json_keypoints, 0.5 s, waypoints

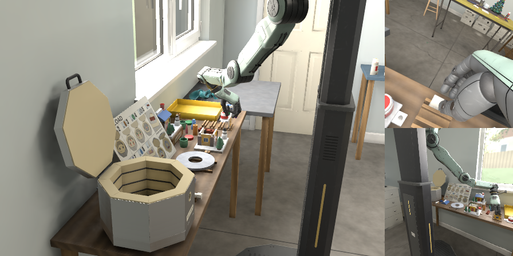R 357 -534 85, 0 -22 -97, -100 -2 0, 14, tips 20 39 149, 31 72 150, 8 73 149, -13 48 80. Base. Camera -12 1526 846, 25 -89 -38, -96 -27 1
{"arm": {"points": [356.7, -506.6, 201.5, 374.3, -533.2, 84.6, 340.0, -533.9, 84.6], "thumb": [19.5, 39.3, 149.0], "index": [30.7, 72.5, 149.7], "middle": [7.7, 72.9, 149.5], "ring": [-13.3, 48.5, 79.6]}, "base": [0.0, 0.0, 0.000]}

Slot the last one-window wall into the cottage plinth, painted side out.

{"arm": {"points": [356.1, -506.8, 180.0, 374.0, -533.1, 63.1, 340.1, -534.4, 63.1], "thumb": [18.8, 38.5, 149.0], "index": [30.7, 72.0, 149.7], "middle": [7.7, 73.0, 149.5], "ring": [-13.3, 48.5, 79.7]}}
